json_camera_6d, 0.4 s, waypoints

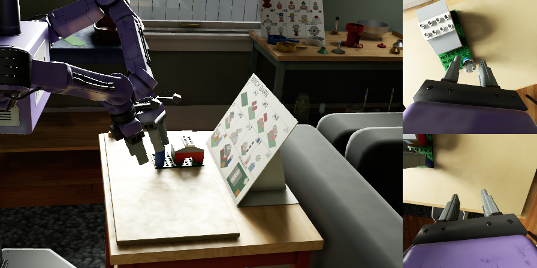R -174 58 1537, 23 81 54, 48 39 -79, 50. L -124 32 1727, 26 91 32, -26 38 -89, 43. Base. Camera 837, 7 -91 -41
{"right": {"position": [-0.174, 0.058, 1.537], "rotation": [0.846, -0.442, 0.297, 0.479, 0.389, -0.787], "gripper": 0.050}, "left": {"position": [-0.124, 0.032, 1.727], "rotation": [0.929, -0.147, -0.340, -0.264, 0.383, -0.885], "gripper": 0.043}, "base": [0.000, 0.000, 0.000]}

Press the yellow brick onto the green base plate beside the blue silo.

{"right": {"position": [-0.174, 0.058, 1.537], "rotation": [0.846, -0.442, 0.297, 0.479, 0.389, -0.787], "gripper": 0.050}, "left": {"position": [-0.142, -0.009, 1.737], "rotation": [0.872, -0.088, -0.482, -0.426, 0.348, -0.835], "gripper": 0.043}, "base": [0.000, 0.000, 0.000]}
